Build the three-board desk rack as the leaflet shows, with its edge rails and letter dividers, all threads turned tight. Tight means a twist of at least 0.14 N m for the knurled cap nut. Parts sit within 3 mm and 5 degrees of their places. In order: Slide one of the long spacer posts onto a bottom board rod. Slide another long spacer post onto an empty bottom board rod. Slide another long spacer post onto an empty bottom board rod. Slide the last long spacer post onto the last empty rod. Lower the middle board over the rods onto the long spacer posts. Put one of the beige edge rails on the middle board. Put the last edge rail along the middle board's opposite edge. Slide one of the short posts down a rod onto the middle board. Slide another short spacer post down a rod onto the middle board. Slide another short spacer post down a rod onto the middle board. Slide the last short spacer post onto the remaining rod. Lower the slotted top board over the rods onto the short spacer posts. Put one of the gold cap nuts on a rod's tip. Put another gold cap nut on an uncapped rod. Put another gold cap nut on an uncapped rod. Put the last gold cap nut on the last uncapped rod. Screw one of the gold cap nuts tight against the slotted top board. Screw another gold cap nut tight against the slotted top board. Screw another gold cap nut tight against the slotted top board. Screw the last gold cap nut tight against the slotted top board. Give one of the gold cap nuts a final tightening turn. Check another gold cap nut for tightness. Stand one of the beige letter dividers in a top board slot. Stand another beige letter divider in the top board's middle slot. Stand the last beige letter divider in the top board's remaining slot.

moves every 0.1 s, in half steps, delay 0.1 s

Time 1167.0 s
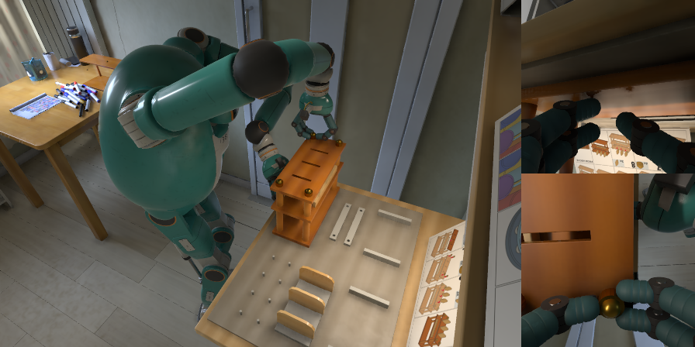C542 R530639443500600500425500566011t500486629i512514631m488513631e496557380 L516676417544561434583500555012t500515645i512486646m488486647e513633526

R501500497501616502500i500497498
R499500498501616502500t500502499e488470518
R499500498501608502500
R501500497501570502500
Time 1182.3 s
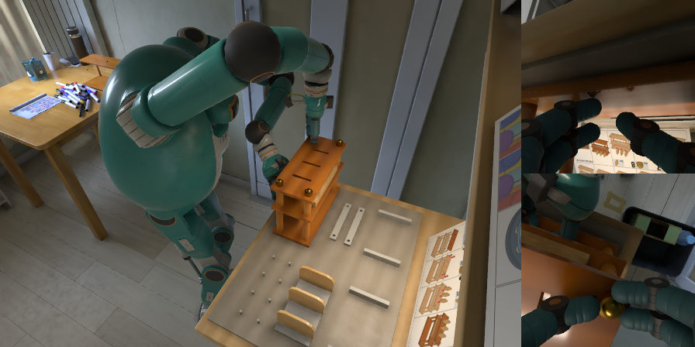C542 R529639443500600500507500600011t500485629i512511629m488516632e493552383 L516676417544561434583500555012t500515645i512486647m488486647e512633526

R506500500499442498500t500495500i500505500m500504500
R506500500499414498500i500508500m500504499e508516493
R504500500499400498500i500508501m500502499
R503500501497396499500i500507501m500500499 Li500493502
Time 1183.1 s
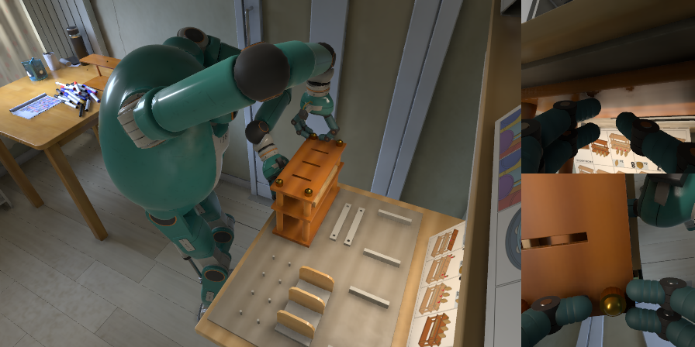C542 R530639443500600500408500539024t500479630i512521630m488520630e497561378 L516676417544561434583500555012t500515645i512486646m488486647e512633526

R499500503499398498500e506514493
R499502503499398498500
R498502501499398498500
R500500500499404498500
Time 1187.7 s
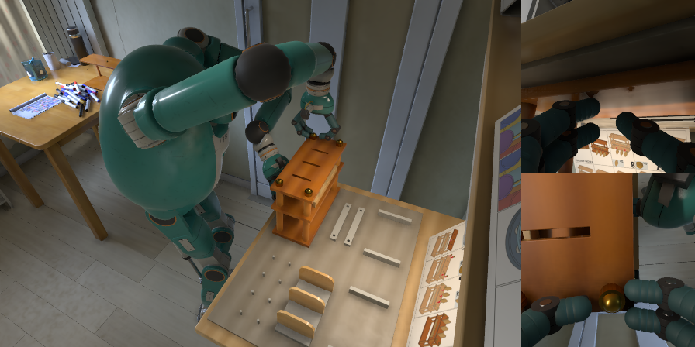C542 R530639444500600500406500534023t500479629i512520630m488519630e498561379 L516676417544561434583500555012t500515645i512485646m488486647e513633526

R500500500499390498500
R500500500500432500500
R499500498500476500500
R500500500500496500500
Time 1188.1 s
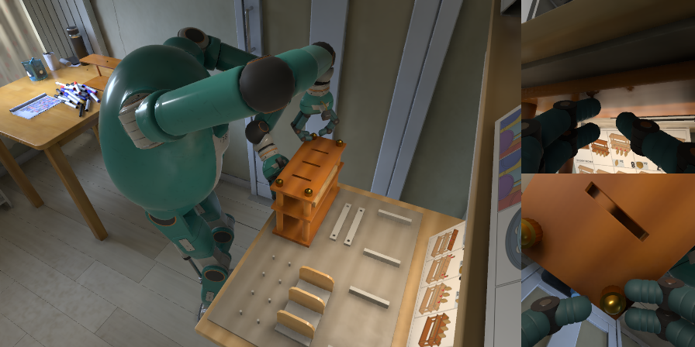C542 R530639444500600500404500472023t500479629i512520630m488519630e498564378 L516676417544561434583500555012t500515645i512486647m488486647e513633526

hold
Rt500505500i500496500m500496500
R500502500t500506500i500495500m500495500
R499502503500502500500i500495500
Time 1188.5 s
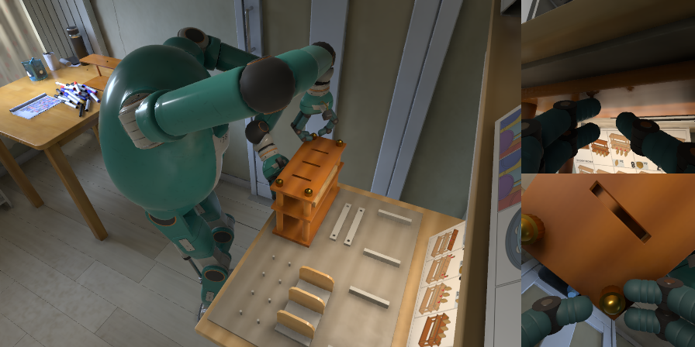C542 R530639444500600500404500472017t500483629i512517631m488517630e499564378 L516676417544561434583500555012t500515645i512486647m488486647e513633526

R499502503500504500500i500495500m500495500
R501500502500506500500t500502500i500501500m500495500
R503500501500508500500t500498500i500499500m500501500
R503502501500516500500t500504497i500495497m500497498
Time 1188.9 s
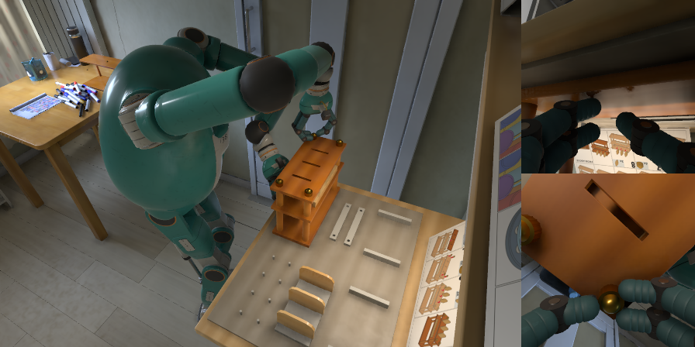C542 R530639444500600500403500476012t500485629i512516631m488512630e499563378 L516676417544561434583500555012t500515645i512486647m488486647e513633526

R502502499500542500500t500509493i500489494m500493495
R502500499501566502500t500514491i500485492m500488493
R503498501501578502500m500490495
R503498501500584500500t500513493i500485493m500489495e494478511
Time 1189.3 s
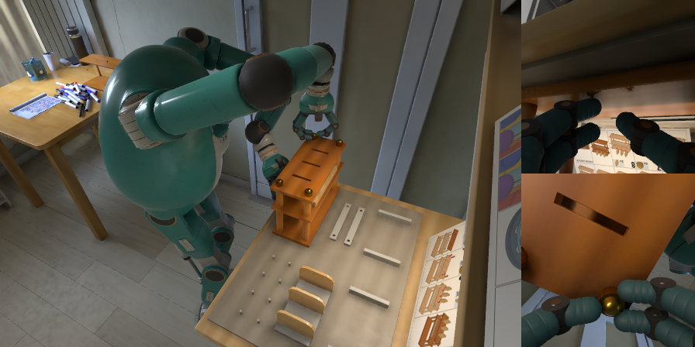C542 R530639444499600499401499517009t500487627i512515630m488511629e498562379 L516676417544561434583500555012t500515645i512486647m488486647e513633526

R503498501502584499500
R505500502502578499500i500486492
R505500502502550499500t500512492i500488493m500489494
R506500504500520500500t500511493i500490493m500489494 Li500491502
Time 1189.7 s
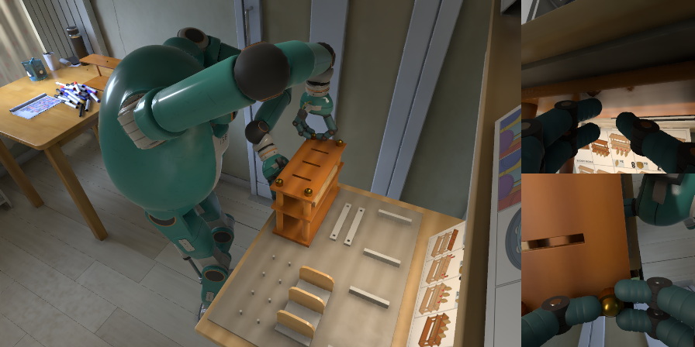C542 R530639443500600500421500562009t500486628i512512631m488513630e497558380 L516676417544561434583500555011t500515645i512487647m488486647e513633526

Rt500510494i500491494m500490495
Ri500492494
R506500504502502499500 Li500491503
Rt500506497i500495497m500494498
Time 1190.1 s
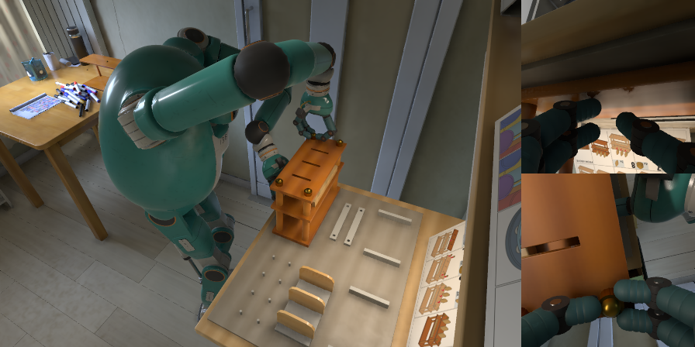C542 R530639443499600500422500563009t500486628i512512631m488513630e497558380 L516676417544561434583500555012t500515645i512486646m488486647e513633526

Rt500501500i500499500m500499500
Rt500499500i500501500m500501500
Rt500497500i500503500m500502500
Rt500496500i500504500m500504500 Li500491504
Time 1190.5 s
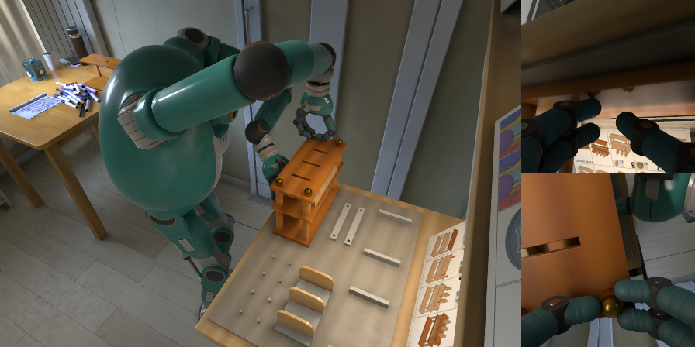C542 R530639443499600500423500563012t500485628i512513631m488515630e497558380 L516676417544561434583500555012t500515645i512486646m488486647e513633526

Rt500494501i500508500m500506500 Li500490504
Rm500504500
Ri500507499
Ri500502499
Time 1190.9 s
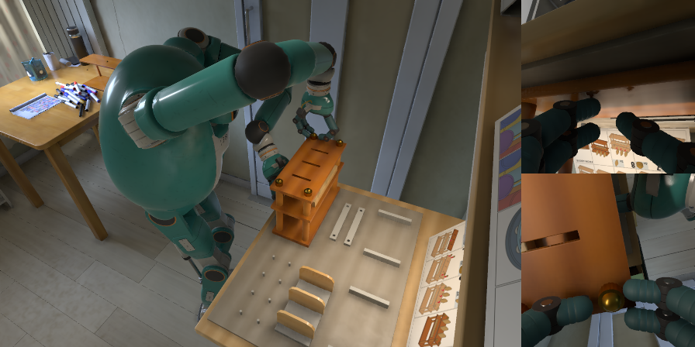C542 R531639444500600500423500564023t500479629i512520631m488519630e497558380 L516676417544561434583500555012t500515645i512485647m488486647e513633526

hold
Ri500499500
Li500491503
R500490500500494500500i500499500
R500464500500484500500
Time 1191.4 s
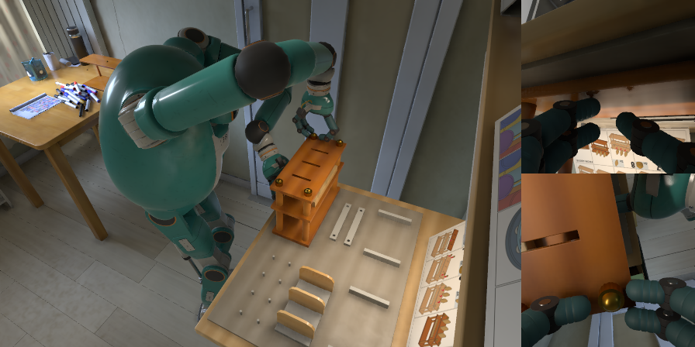C542 R531639444500600500423500563024t500479629i512521630m488519630e497558380 L516676417544561434583500555012t500515645i512485647m488486647e513633526

R510448494500470500500
R531456481499450498500 Li500492503
R554478467499434498500
R573500455500428500500e514530492 Li500492502
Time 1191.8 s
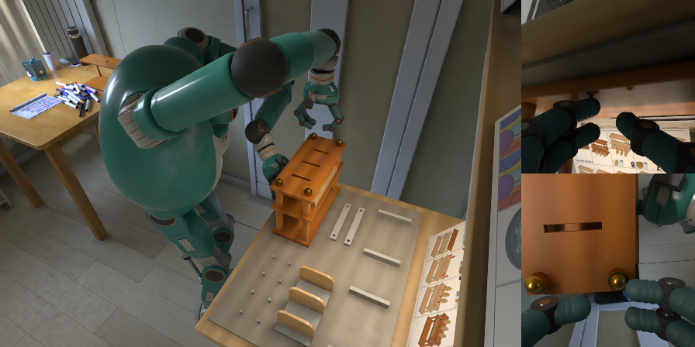C542 R535630442500600500408500539024t500479629i512520630m488520630e496559378 L516676417544561434583500555012t500515645i512486647m488486647e513633526

R571518456500428500500
R544540475499428498500
R517550489499426496500
R504542499499426496500
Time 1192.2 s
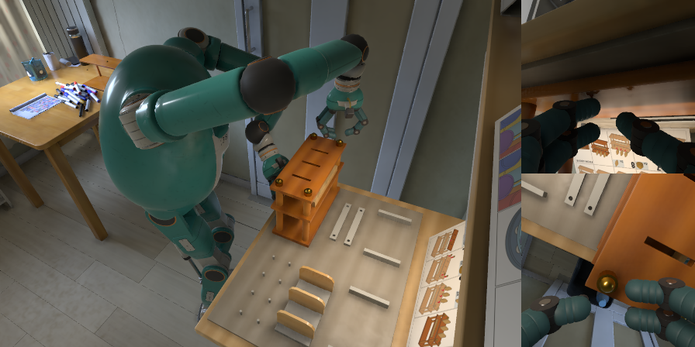C542 R547635435499600500401499486024t500479629i512520630m488519630e500567377 L516676417544561434583500555012t500515645i512486646m488486647e513633526

R500526500499438498500
R498512501500466500500 Li500492503
R500504500500490500500
R500502500
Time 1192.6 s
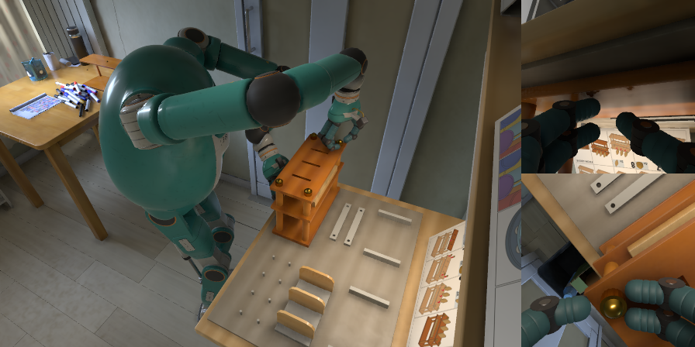C542 R547639435500600500412500452024t500479629i512520630m488519630e501570376 L516676417544561434583500555012t500515645i512485646m488486647e513633526

Ri500500501
Rt500506500i500494501m500496501
R499500503500502500500t500510500i500490500
R499498503t500504500i500495500m500495500 Li500493503
R499500503500504500500t500503500i500501500m500495500
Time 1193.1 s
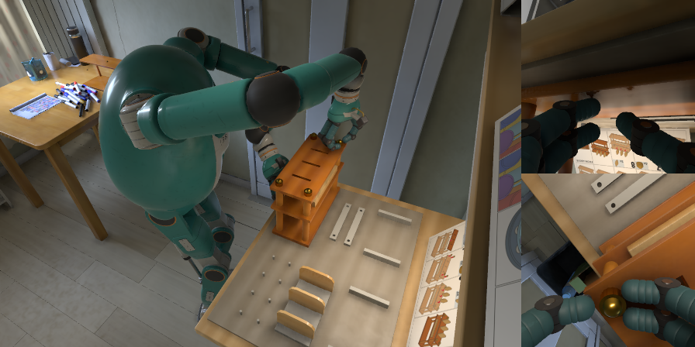C542 R546639435500600500412500453014t500485630i512516631m488516631e501570377 L516676417544561434583500555012t500515645i512486646m488486647e513633526

R501500502500506500500t500497500i500501500m500495500 Li500492503
R501500502500510500500t500499499i500498499m500499499
R502500499500526500500t500506496i500492497m500495497
R502500499502560499500t500513492i500487494m500491494
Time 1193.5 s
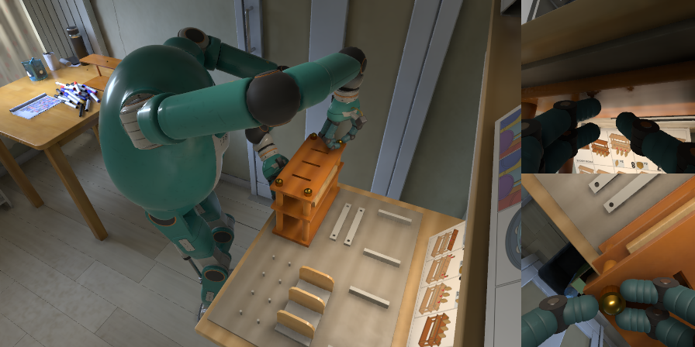C542 R546639435500600500409500459013t500484629i512516631m488512630e501569377 L516676417544561434583500555012t500515645i512486647m488486647e513633526

R504500500503588501500t500514491i500485492m500489494e495482508
R504500500501598502500t500512492m500491495
R504500500500600500500t500513492i500485493m500489495
R504500500502602499500i500486493
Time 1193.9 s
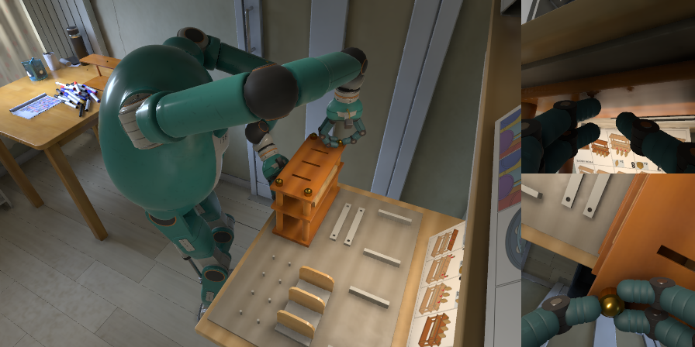C542 R547639435500600499402500519009t500487628i512514631m488511629e500566378 L516676417544561434583500555012t500515645i512486647m488486647e512633526

R504500500503588501500t500512492m500489495
R507500502503552501500t500511492i500488493m500490495
Rt500510493i500490494m500490495
Rt500510494i500492495m500491496
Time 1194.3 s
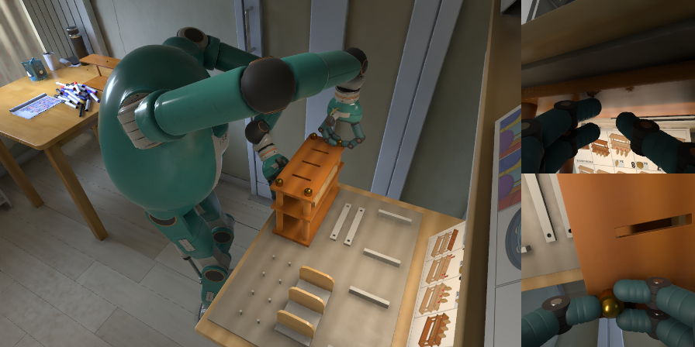C542 R547639434499600500422499563009t500487629i512512631m488513630e499564379 L516676417544561434583500555012t500515645i512486647m488486647e512633526

Rt500509495 Li500491503
Rt500505497i500495497m500494498
Rt500501500i500499500m500499500
Rt500499500i500501500m500501500
Rt500497500i500503500m500502500
Rt500496500i500504500m500503500
Rt500494500i500508500m500506500
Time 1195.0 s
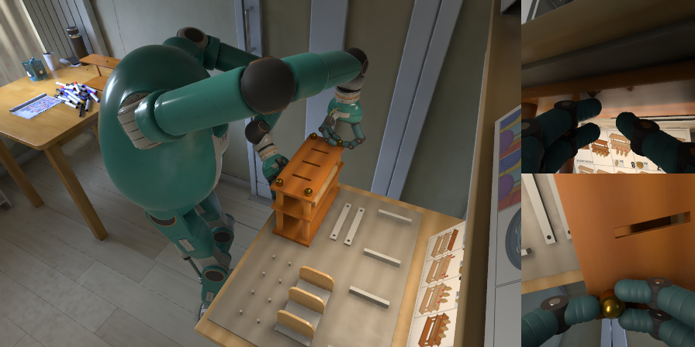C542 R547639434499600500423499564013t500484629i512514631m488515630e499564379 L516676417544561434583500555012t500515645i512486647m488486647e513633526

Ri500508500m500506500 Li500490503
R504500505m500503500
Ri500501499
Ri500499500
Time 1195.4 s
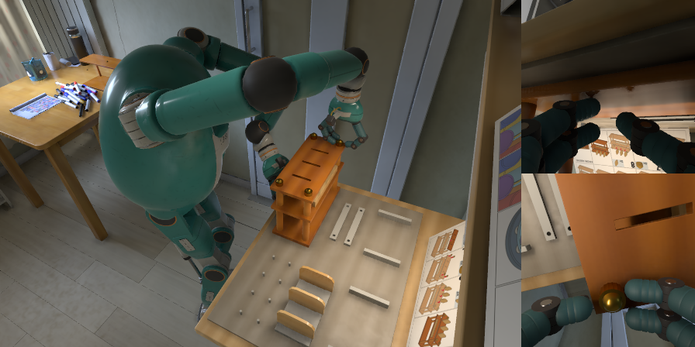C542 R548639435500600500423500564024t500479629i512521631m488520630e499564379 L516676417544561434583500555012t500515645i512485647m488486647e513633526

R499500498
R499500498500498500500 Li500492503
R500490500500494500500
R500464500500486500500
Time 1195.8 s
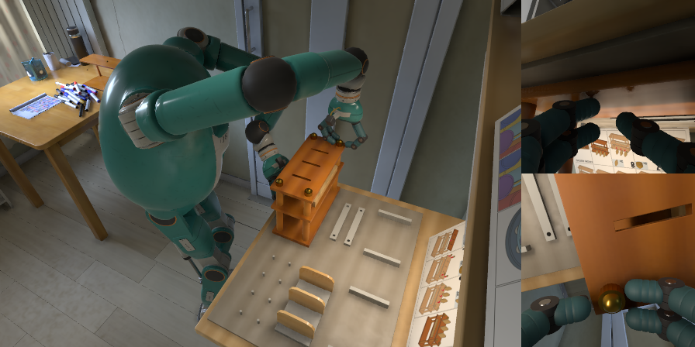C542 R547639435500600500422500563024t500479629i512520631m488520630e499564379 L516676417544561434583500555012t500515645i512485647m488486647e513633526

R493448494499476498500
R476456477499466498500
R452476458500460500500 Li500492502
R427490438500458500500e446486426
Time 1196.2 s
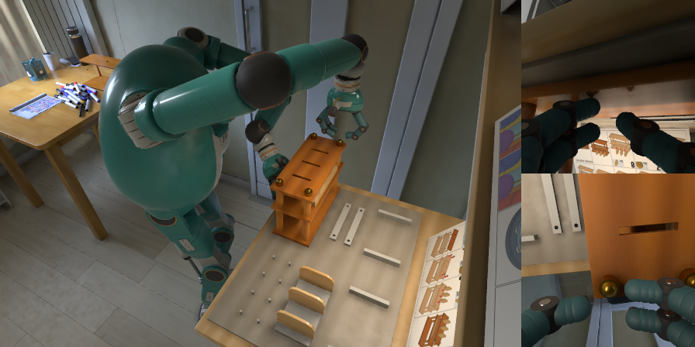C542 R544630432501600500411500546024t500479629i512520631m488520630e494561373 L516676417544561434583500555012t500515645i512485647m488486647e512633526

R411498425498458501500
R403502420499458503500
R405502421501460502500 Li500493503
R405502421500460500500
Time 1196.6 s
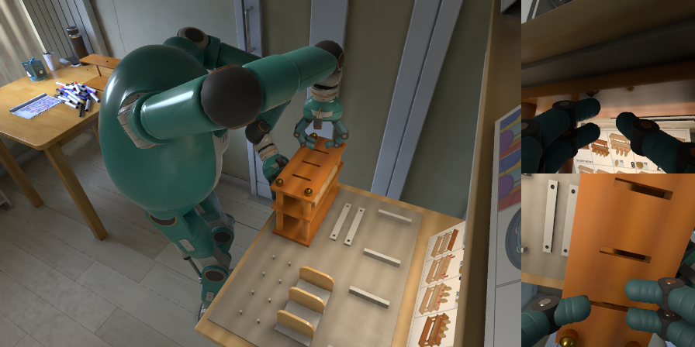C542 R525629416500600500401500517024t500479629i512520631m488520630e478560353 L516676417544561434583500555012t500515645i512486646m488486647e512633526

R409504424498458501500
R415508430499458503500
R434518446501460502500
R463538471500460500500
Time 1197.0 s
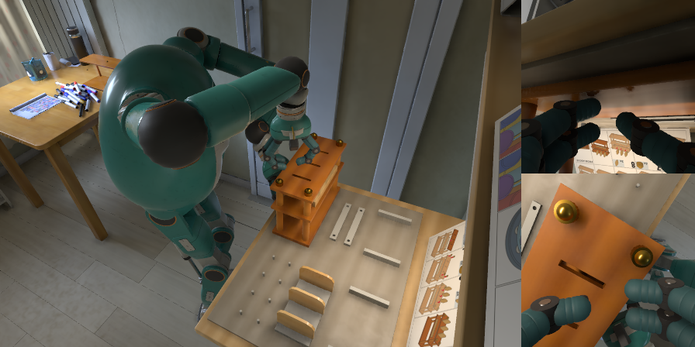C542 R507630400501600500401501486024t500479629i512520631m488520630e459565340 L516676417544561434583500555012t500515645i512486647m488486647e512633526

R488548490498458501500
R499542498498458501500
R502526499498466501500e507498502
R500512500500482500500e503498503
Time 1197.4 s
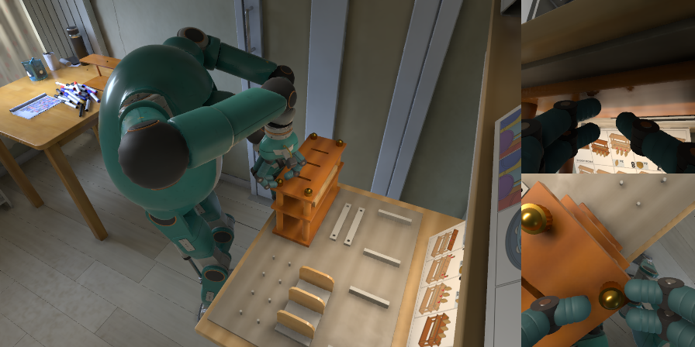C542 R504639398500600500410500457024t500479629i512520631m488520630e459568339 L516676417544561434583500555012t500515645i512486647m488486647e513633526

R500504500500494500500m500500501
Rt500500501
hold
R502502499t500506501i500496501m500494501 Li500492502
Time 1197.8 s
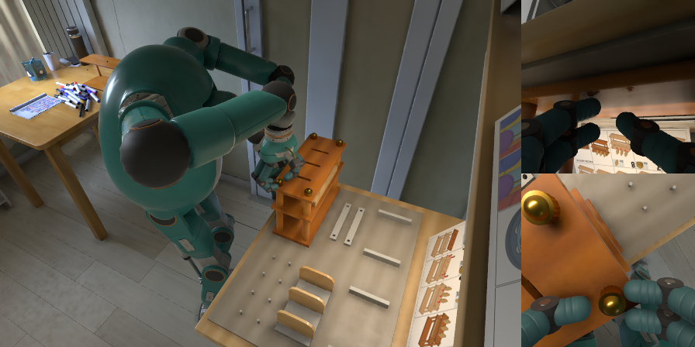C542 R503639398500600500412500452023t500479629i512519630m488520630e459568339 L516676417544561434583500555012t500515645i512486647m488486647e512633526

R500500500t500505500m500490500
R500498500500504500500i500495500m500495500
R500498500500506500500t500503500i500501500m500495500
R503500501500508500500i500501500m500497500
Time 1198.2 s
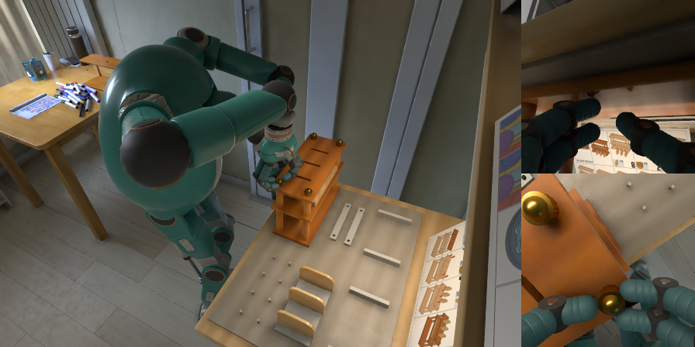C542 R503639398500600500411500454013t500484629i512516631m488513630e459568339 L516676417544561434583500555012t500515645i512486646m488486647e513633526

R503500501500510500500t500503500
R502500499501526502500t500504500
R502500499503560501500t500503497i500495498m500497498
R503500497501588502500t500508493i500490495m500492495
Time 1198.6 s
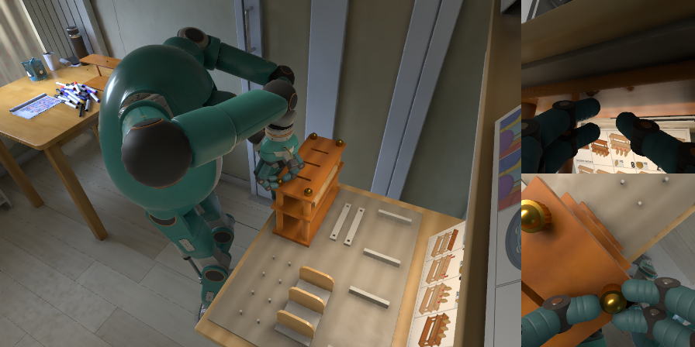C542 R504639398500600500403500475009t500488629i512517631m488510630e459568339 L516676417544561434583500555012t500515645i512485646m488486647e513633526

R503500497500598500500t500512490i500486493m500488493e499492503 Li500493503
R503500497500600500500t500512493i500487494m500491496
R502500499501600502500t500511494m500494498
R503500501501586502500t500509495i500488495m500499501
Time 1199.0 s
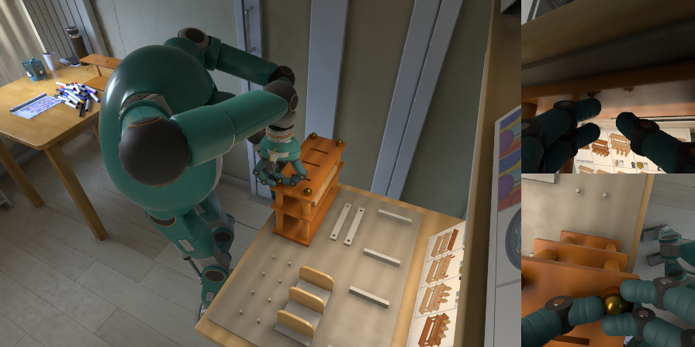C542 R504639397500600500411500546004t500489628i512517631m488502626e459567339 L516676417544561434583500555012t500515645i512486646m488486647e513633526

R503500501502548499500t500508495i500489495m500500501
R501502504502516499500t500506496i500491495m500501501
R501502504t500505497i500492496m500502502
Rt500504497i500493496m500503502
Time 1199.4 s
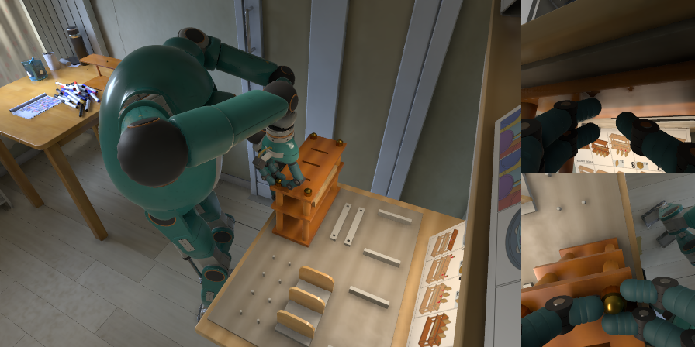C542 R504639397500600500422500563004t500488629i512517631m488502627e458567339 L516676417544561434583500555012t500515645i512486646m488486647e513633526

Rt500503498i500494497
Rt500502499i500497498m500502501
Rt500500501i500500501m500501500
Rt500499500i500502500m500502500
Rt500497500i500503500m500503500
Rt500496499i500505500m500505500 Li500491503
Rt500490501i500510500m500515502
Rt500493500i500511500m500519504
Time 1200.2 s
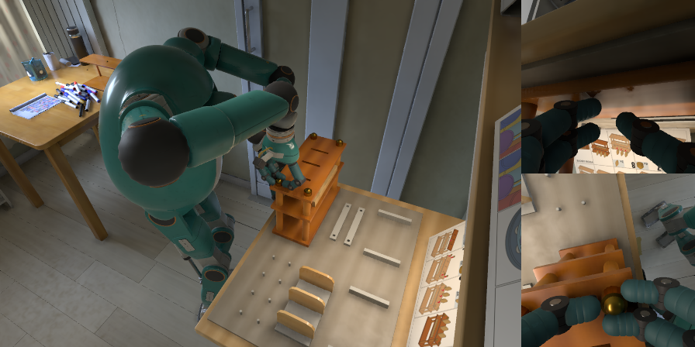C542 R504639397500600500423500563010t500484628i512518630m488504625e459567339 L516676417544561434583500555012t500515645i512486646m488486647e513633526

Rt500495501i500510500m500522505
Ri500502500m500511504
Ri500495500m500502502
Ri500493500
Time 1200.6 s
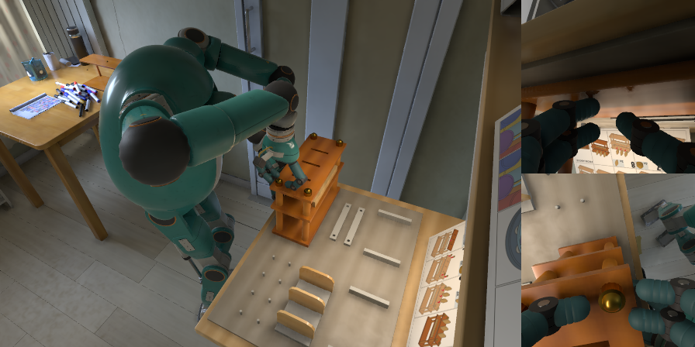C542 R504639397500600500423500563031t500478629i512528631m488524630e459567339 L516676417544561434583500555012t500515645i512485647m488486647e513633526

hold
L496498506i500493502
Rm500499500 L491482516e492512518
L486472531e484528536
